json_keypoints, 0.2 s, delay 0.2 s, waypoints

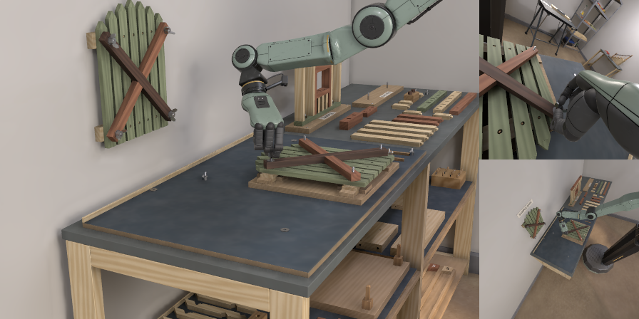R 621 139 85, 0 0 -100, -66 75 0, 2, tips 23 41 129, 25 70 130, 8 53 80, -13 50 71. Base. Camera -33 1626 580, 43 -86 -29, -90 -44 -2
{"arm": {"points": [621.0, 139.3, 205.3, 628.2, 131.2, 85.3, 613.7, 147.6, 85.4], "thumb": [22.8, 40.6, 129.0], "index": [24.8, 70.1, 130.3], "middle": [8.4, 53.1, 80.2], "ring": [-13.3, 50.4, 71.5]}, "base": [0.0, 0.0, 0.000]}

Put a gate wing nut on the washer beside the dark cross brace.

{"arm": {"points": [621.3, 140.2, 202.3, 628.1, 132.7, 82.3, 614.8, 147.7, 82.3], "thumb": [22.4, 42.5, 127.4], "index": [25.2, 67.2, 128.7], "middle": [8.4, 52.7, 80.8], "ring": [-13.3, 49.4, 72.5]}, "base": [0.1, 0.0, -0.001]}
